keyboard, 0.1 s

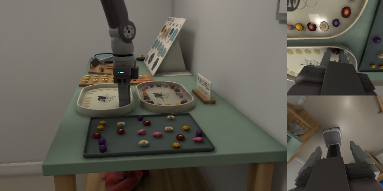R -295 70 247, 0 100 0, -45 0 -89, 94. L -62 282 878, 1 100 0, -10 0 -100, 29. Base. Camera 304, 0 28 96, 100 1 0

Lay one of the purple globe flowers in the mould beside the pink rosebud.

L> r10
